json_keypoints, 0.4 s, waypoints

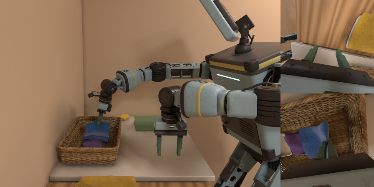R 712 -305 895, 26 -5 -96, -18 -98 0, 7. L 494 196 949, -1 0 -100, 98 -20 -1, 59. Base. Camera 790 909 1337, -24 -94 -22, -97 24 3
{"right": {"points": [680.8, -299.2, 1010.3, 714.3, -291.6, 894.6, 709.4, -318.0, 894.5]}, "left": {"points": [495.5, 195.2, 1069.1, 533.3, 187.8, 948.7, 455.4, 203.5, 949.5]}, "base": [0.0, 0.0, 0.000]}

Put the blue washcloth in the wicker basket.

{"right": {"points": [671.1, -352.8, 971.1, 704.4, -346.4, 855.3, 700.0, -370.1, 855.3]}, "base": [0.0, -0.1, 0.000]}
